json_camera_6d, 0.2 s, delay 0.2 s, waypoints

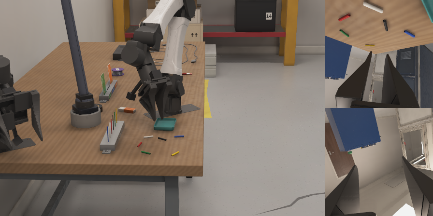R -339 83 1342, 54 52 -66, 83 -24 50, 75. L -15 26 1643, 35 89 -28, 87 -19 46, 24. Camera 636, -2 -94 -33
{"right": {"position": [-0.339, 0.083, 1.342], "rotation": [-0.102, 0.823, 0.559, 0.832, -0.237, 0.501], "gripper": 0.075}, "left": {"position": [-0.015, 0.026, 1.643], "rotation": [-0.361, 0.407, 0.839, 0.866, -0.189, 0.464], "gripper": 0.024}}

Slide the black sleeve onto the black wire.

{"right": {"position": [-0.339, 0.083, 1.342], "rotation": [-0.102, 0.823, 0.559, 0.832, -0.237, 0.501], "gripper": 0.075}, "left": {"position": [-0.007, 0.065, 1.651], "rotation": [-0.394, 0.360, 0.846, 0.857, -0.189, 0.480], "gripper": 0.024}}
